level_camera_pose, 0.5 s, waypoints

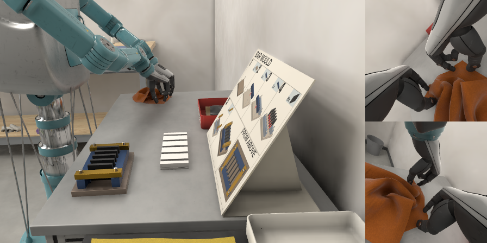R -107 368 1312, 0 100 0, 85 0 53, 12, tips 15 28 124, 15 66 125, 6 43 74. L -89 368 1411, 0 100 0, -99 0 13, 10, tips 15 -29 125, 15 -66 125, 6 -43 74. Base. Camera 383, -1 34 94, 100 3 0
R473592578500600500585500553012t500500500i500500500m500500500 L478592603500600500401500513010t500500500i500500500m500500500 B500500500

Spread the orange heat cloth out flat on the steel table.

R473593578500600500585500553002t501506500i501491500 L477593603499600500401499513000t500491500i501512500m500500499
